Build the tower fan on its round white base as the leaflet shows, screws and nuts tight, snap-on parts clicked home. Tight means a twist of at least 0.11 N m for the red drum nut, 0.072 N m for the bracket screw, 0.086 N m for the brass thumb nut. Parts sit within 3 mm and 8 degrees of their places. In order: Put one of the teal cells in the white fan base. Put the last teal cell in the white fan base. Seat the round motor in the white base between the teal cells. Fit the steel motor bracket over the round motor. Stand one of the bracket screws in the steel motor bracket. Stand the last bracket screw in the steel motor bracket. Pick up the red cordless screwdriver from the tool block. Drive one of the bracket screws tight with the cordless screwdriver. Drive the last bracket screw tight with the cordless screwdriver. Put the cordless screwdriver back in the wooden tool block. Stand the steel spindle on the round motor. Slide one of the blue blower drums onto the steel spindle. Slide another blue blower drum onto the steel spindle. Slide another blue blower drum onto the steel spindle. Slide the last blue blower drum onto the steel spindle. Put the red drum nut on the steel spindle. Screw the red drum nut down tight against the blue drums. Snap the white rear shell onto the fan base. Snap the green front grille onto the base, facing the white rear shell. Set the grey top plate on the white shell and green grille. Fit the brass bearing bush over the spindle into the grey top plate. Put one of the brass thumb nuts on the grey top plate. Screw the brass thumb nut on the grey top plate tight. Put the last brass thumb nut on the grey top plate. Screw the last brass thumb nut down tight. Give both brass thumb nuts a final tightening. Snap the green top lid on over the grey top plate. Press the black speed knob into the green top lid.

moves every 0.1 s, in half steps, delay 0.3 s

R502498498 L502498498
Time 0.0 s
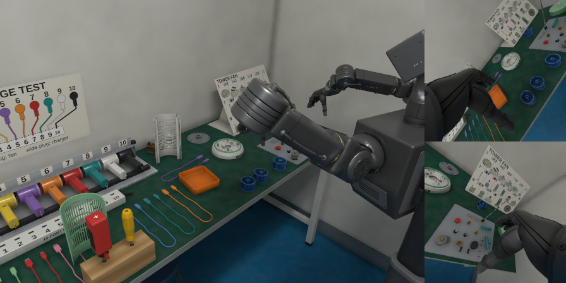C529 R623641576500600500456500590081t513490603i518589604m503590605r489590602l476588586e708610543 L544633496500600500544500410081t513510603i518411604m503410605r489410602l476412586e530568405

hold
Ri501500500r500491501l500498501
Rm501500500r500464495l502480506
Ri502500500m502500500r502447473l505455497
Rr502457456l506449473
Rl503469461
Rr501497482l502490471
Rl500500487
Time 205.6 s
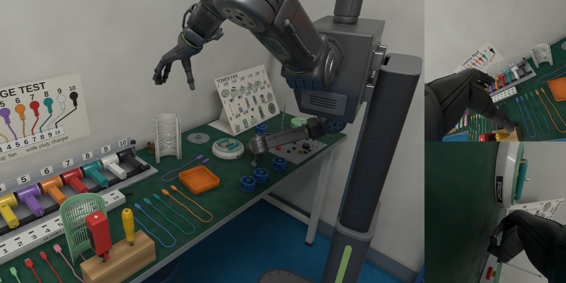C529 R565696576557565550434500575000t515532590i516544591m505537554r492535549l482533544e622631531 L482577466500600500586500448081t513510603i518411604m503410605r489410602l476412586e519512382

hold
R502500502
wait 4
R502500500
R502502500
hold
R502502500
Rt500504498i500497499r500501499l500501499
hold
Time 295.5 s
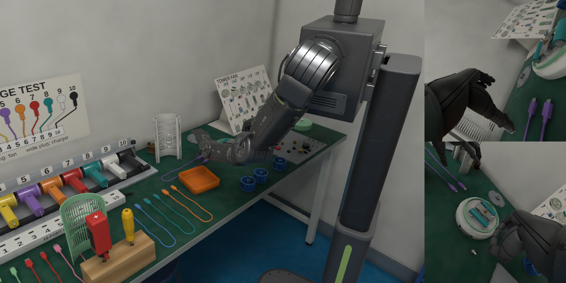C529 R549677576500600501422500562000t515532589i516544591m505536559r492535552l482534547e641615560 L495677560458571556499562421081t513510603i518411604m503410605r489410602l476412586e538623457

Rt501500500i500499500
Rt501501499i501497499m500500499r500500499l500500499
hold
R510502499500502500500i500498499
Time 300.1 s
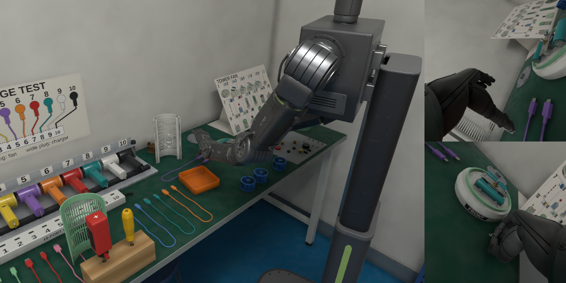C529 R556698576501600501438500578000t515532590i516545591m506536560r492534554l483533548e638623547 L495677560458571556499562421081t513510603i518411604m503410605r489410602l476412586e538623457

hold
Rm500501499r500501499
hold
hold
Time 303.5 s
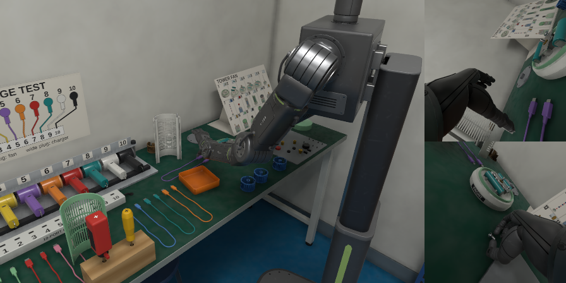C529 R566698583500600501410500544005t514526590i515552592m506536562r491533555l482533549e647609566 L495677560458571556499562421081t513510603i518411604m503410605r489410602l476412586e538623457

R494478485536500484500
R495482487528500487500
hold
hold
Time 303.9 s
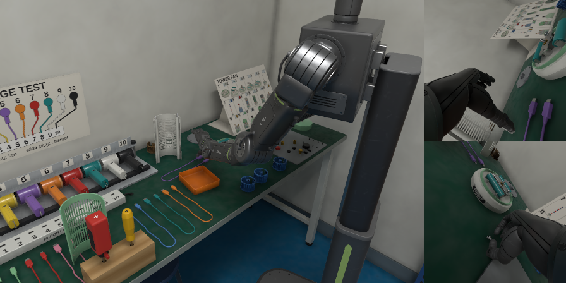C529 R566695582505599511410500543005t514526590i515552592m506536562r491533555l482533550e648610563 L495677560458571556499562421081t513510603i518411604m503410605r489410602l476412586e538623457

hold
hold
hold
R500502496517500492500e489512489
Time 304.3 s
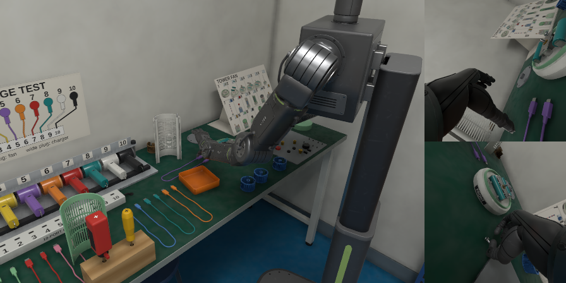C529 R565693581511597522410500543005t514526590i515552592m506536562r491533555l482533550e647613560 L495677559458571556499562421081t513510603i518411604m503410605r489410602l476412586e538623457

R499504494534500484500
R499506494547500477500
R497506494553500474500
R497506494555502474500
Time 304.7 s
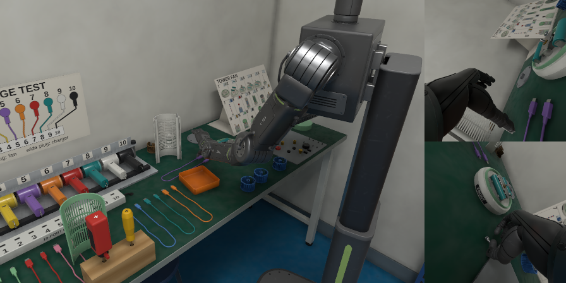C529 R566693581513596526410500543005t514526590i515552592m506536562r491533555l482533550e647613559 L495677560458571556499562421081t513510603i518411604m503410605r489410602l476412586e538622457

R497506494555502474500
R499506492555502474500
R499506494553500474500
R499506494539500480500
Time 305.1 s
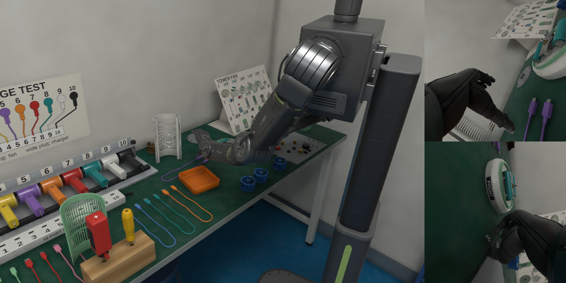C529 R566694581526582552410500544005t514526590i515552592m506536562r491533555l482533550e642619552 L495677559458571556499562421081t513510603i518411604m503410605r489410602l476412586e538622457

R499508494
hold
hold
R500500498502500500500
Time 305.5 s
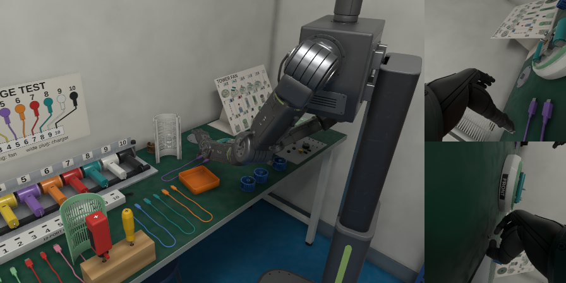C529 R566695581535561571410500544005t514526590i515552592m506536562r491533555l482533550e635625545 L495677559458571556499562421081t513510603i518411604m503410605r489410602l476412586e538622457

R500500498
hold
hold
R500500498
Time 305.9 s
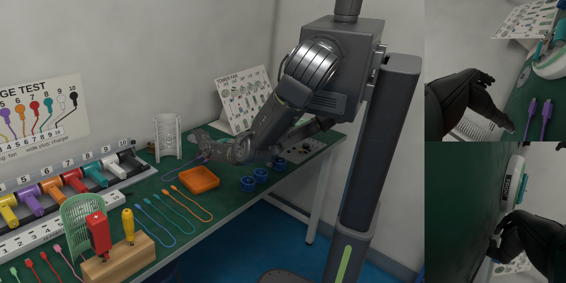C529 R566696581536559572410500544005t514526590i515552592m506536562r491533555l482533550e633626544 L495677560458571556499562421081t513510603i518411604m503410605r489410602l476412586e538622457

R502502498
hold
R500502498
R500502498
R500502498
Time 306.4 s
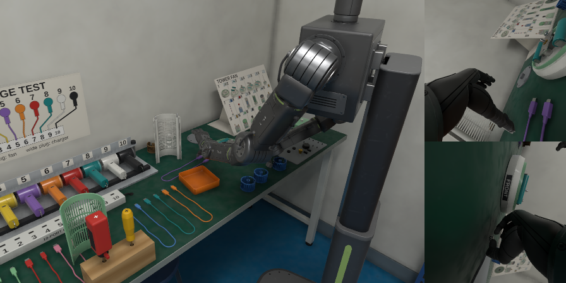C529 R566696581536559572410500544005t514526590i515552592m506536562r491533555l482533550e633626543 L495677559458571556499562421081t513510603i518411604m503410605r489410602l476412586e538622457

hold
R500500498
hold
hold
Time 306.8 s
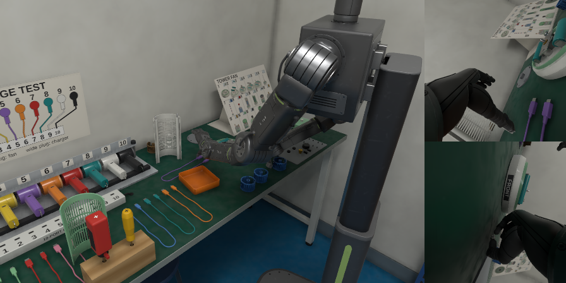C529 R566697581536559572410500544005t514526590i515552592m506536562r491533555l482533550e633626543 L495677559458571556499562421081t513510603i518411604m503410605r489410602l476412586e538622457

R502500500
hold
hold
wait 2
Rt500505500i500495500
